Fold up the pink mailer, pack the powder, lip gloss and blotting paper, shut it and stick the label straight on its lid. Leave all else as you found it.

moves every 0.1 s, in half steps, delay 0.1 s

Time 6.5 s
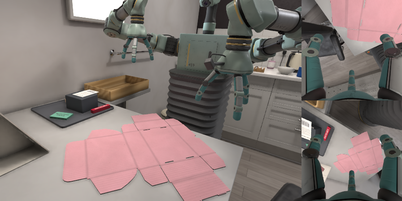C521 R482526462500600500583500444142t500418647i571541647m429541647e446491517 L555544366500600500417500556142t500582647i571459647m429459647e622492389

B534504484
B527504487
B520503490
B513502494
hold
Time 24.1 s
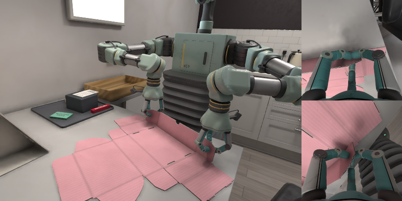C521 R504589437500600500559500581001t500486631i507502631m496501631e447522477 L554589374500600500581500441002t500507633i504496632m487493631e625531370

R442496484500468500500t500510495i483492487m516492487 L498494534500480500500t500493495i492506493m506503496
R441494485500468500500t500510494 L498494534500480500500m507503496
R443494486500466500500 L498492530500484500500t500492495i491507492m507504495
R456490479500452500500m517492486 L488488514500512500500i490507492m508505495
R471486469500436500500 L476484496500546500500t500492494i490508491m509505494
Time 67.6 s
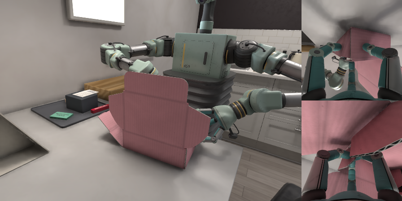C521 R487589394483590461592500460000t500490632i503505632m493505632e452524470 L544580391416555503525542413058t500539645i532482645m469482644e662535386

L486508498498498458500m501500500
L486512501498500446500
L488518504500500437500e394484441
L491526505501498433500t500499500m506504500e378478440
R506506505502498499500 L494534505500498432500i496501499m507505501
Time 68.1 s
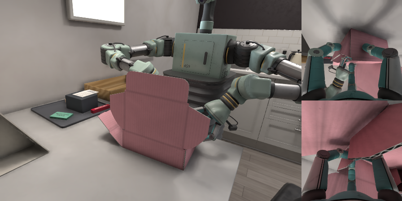C521 R487589394482590461591500460000t500489632i503505632m493504632e452524470 L542581391436577501537531413064t500538645i533482645m462477643e650534379

L496540505502496430500
R508506504 L501544504502494438500t500499500
L505548506504492446500t500498498i495502497m517511501
R508506504 L508554507505490454500t500497498i493503497m520513502
L512556509504490456500t500497498i492504497m523515502
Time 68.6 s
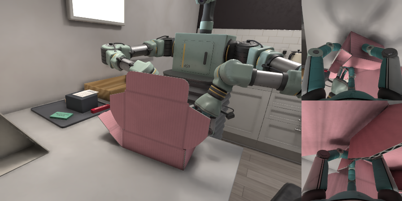C521 R487589394482590460591500459000t500489632i503505632m493504632e453524469 L542581391460592498547518414072t500536644i533481644m450470639e632528371

L515558509503490458500t500496498i491505496m526516502
L515562509499490460500t500496497i490505495m528517501
L517564509495490464500t500496498i490505495m529518501
L519564508490488467500t500496497i489506494m531519500
L522566508486488468500t500496497i489506494m533520500
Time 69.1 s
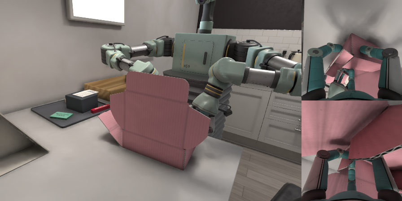C521 R487589394482590460591500460000t500489632i503505632m493504632e453525470 L542582391466594492554512416068t500531640i530483641m447469635e627527370

L523566507484488469500t500496497i489506494m535520500
L525566506484488469500t500497497i489506494m537521499
L526566505487488470500t500501500i496502498m533518502
L524564502493490468500t500506501i502499500m530515503
L524562499i503498501
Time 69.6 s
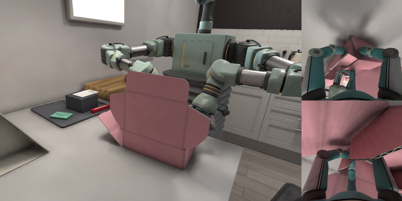C521 R487589394483590460592500460000t500489632i503505632m493504632e453525470 L543583393465590475559501419065t500529638i523486637m442470635e623527370

hold
hold
hold
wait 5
L519560495509492465500
hold
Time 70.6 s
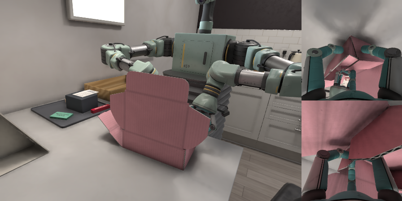C521 R487589394483590460592500460000t500489632i503505632m493504632e453525469 L543583393464589473559499419071t500534638i526484638m440470636e622527369

hold
hold
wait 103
L518552491513500480500
L516544488516506495500
L516536485519512508500
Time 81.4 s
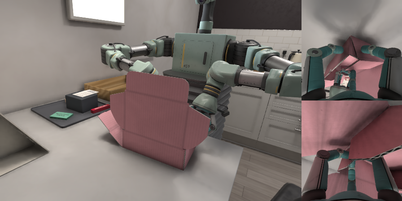C521 R487589394483590460592500460000t500489632i503505632m493504632e453525469 L543583393463589473559500419071t500534638i526484638m440471636e623528370

L513526485519514518500e584518526
L510514487518516524500
L507504490515516529500
L505496491513516533500
L503492490513518536500t500503500i503498500m520511498
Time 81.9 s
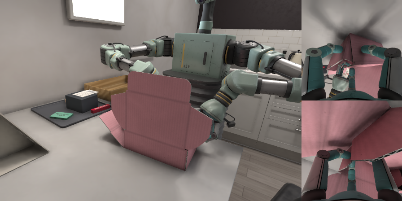C521 R488589394483590461592500460000t500489632i503505632m493504631e453524469 L543584390442580488546521414067t500534638i529484638m449472640e644532376

L500488490512518539500i502498499m518510496
L499484488512518541500i501498499m515508496
L497482490509516538500m512506496
L497482492506512531500
L495488496
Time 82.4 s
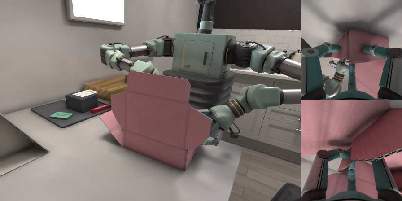C521 R488589394483590461592500460000t500489632i503505632m493504632e453524469 L543581388421561503526539412058t500538639i534481638m471483637e658532383

Li498501500m502501500
L494498502500502503500i497501500m500500501
Lt500498500i497501499m499500501
Lt500497500m498499501
Li496502499m497499501
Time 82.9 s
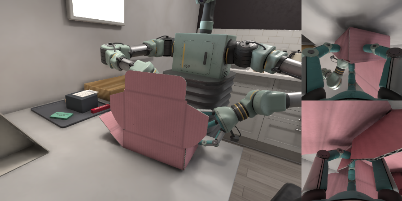C521 R488589394483590461591500460000t500489632i503505632m493504632e452524470 L543580387416554506521542412057t500539638i534480639m473484637e660531384

L495498506t500496499m497499501
Lm497499501
Lt500496500i496503499
Lm498499501
Lt500496500
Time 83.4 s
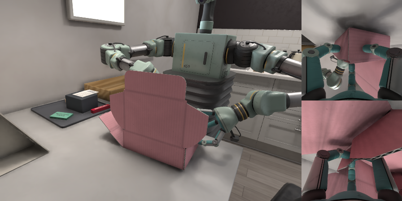C521 R488589394483590461591500460000t500489632i503505632m493504632e452524470 L543580387416554506521542412058t500538638i532480638m469482638e660531384

Lm499499501
Li497503499
L494498505t500496499i496503499m502501500
L492500503500498503500t500494498i493505498m507504498
L491500502499494506500i494504498
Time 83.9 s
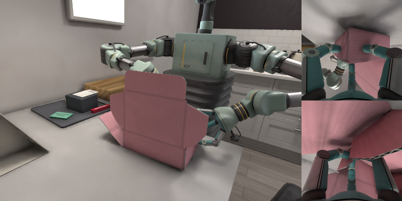C521 R488589394483590461591500460000t500489632i503505632m493504632e452524470 L543580387416554506521542412059t500537639i532481638m468481639e660531384

L490500500499492508500
L492500499500492510500i497503499m503503499
L490502497500492510500
L490502497499490508500
L490502497501492507500
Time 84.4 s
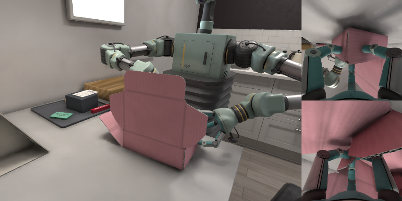C521 R487589394483590461591500459000t500489632i503505632m493504632e452524470 L542580386413550501524543413052t500536638i528483637m472483638e661534386

L492500499499494506500
hold
hold
hold
hold
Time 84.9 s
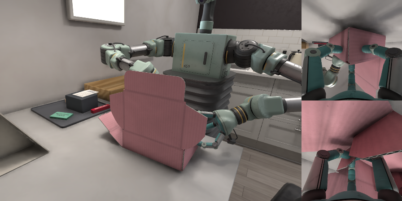C521 R487589394482590461591500459000t500489632i503505632m493504632e452524470 L542581385412547497526544414052t500536638i529484637m472484638e662537387

L492504499500500480500m500502499
L489510496501500459500
L488512497502502443500
L489512499501504436500
L491514502501506433500
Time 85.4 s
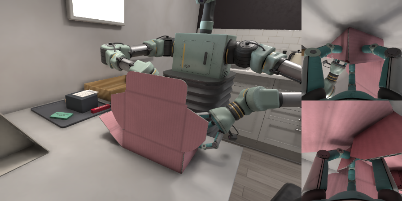C521 R487589394482590461591500459000t500489632i503505632m493504632e452524470 L541583384424565497535538415051t500535637i529483637m472485637e657535383

L491516502501508433500e388468443
L493518501501510433500e383462446
L496516501500510437500
L498510501500508454500
Li496504497m504502498
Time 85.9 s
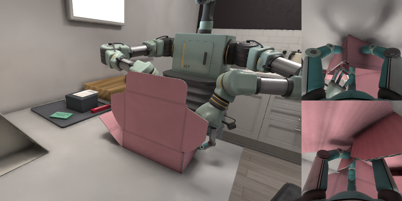C521 R487589394482590461591500459000t500489632i503505632m493504632e452524470 L540587384461592501544519412050t500533637i528483637m471485637e635529372

Lt500497498m505502498
Lt500496498i495505497m506502498
Lt500494497i495505497m506502498
Lt500493496i494505496m505503497
Li493506495m505503497
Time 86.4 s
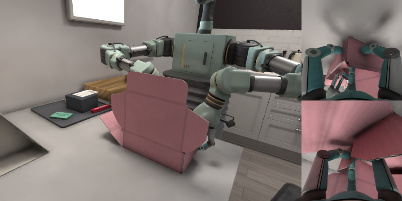C521 R488589394483590461591500460000t500489632i503505632m493504632e452524470 L541587384467594501544517412046t500533636i527484636m475486635e629527370

Lt500490493i491507492m506504494
Li491508493m506504495
Lt500489494i490508493m506505495
Lt500489496i491508495
Lt500491497i493507496m502503499
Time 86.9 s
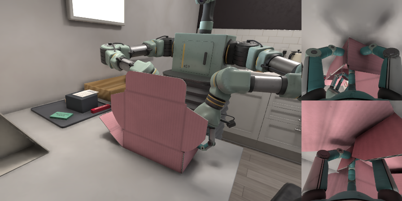C521 R488589394483590461591500459000t500489632i503505632m493504632e452524470 L541588384467594501545516412037t500530632i523486632m480489630e629527370

Lt500493498i497505497m499500501
Lt500496499i499503499m496498503
Lt500497499i501502500m495497503
Lt500498499i501500500
Li501499500
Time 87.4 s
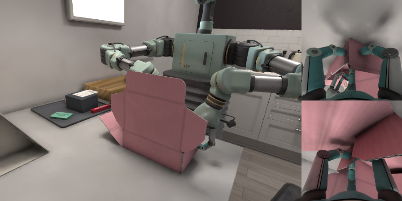C521 R487589394482590461591500459000t500489632i503505632m493504632e452524470 L542587384467594501545516412039t500530633i523488632m476487632e630527370

Lm500501500
Lt500496499i499500500m501502499
Lt500495498i497501499m502503498
Lm503503498
L496498501499502498500t500492497i493503497m506505497
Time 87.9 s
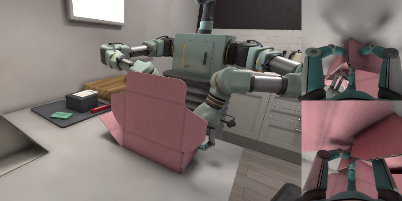C521 R487589394482590461591500459000t500489632i503505632m493504632e452524470 L541587384467594501545517412042t500530633i524487632m475487632e629527370

L499500498498504491500t500487494i487506493m512508493
L500502497498508484500t500483491i482510488m517511489
L502504496500510480500t500484492m513508492
L500504497498508481500t500485492i486511489m508505496
L502506499493504488500t500486493i488510491m506505497
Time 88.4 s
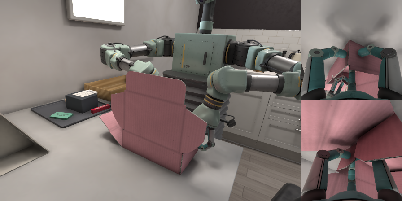C521 R487589394482590461591500459001t500489632i503505632m493504632e452524470 L542588383476597501543512410026t500525630i517488629m485492627e626525370

L506508501486500495500i488512490
L507510502482496499500t500487492
L510510503480494503500t500487492
L510510503480494503500i491511493m508505496
L510510503481494505500
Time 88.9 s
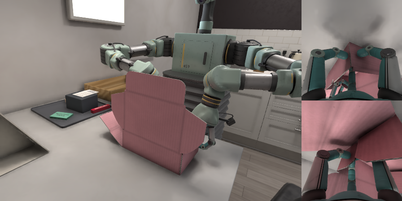C521 R487589394482590461591500459000t500489632i503505632m493504632e452524470 L543589383478597490544501410022t500522630i514490627m484492628e623524369

L508510504482494503500i494509496
L507510502485494504500
Li497507498m509507494
Li497506499
Lt500483491i491509497m515511491
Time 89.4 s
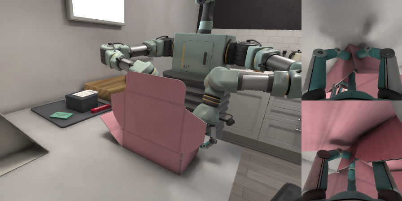C521 R487589394483590461591500459000t500489632i503505632m493504632e452524470 L544590383475595479548493412018t500520629i512493625m484492629e624525369

hold
Li491508497
L501508502m516511489
Lm516512488
hold
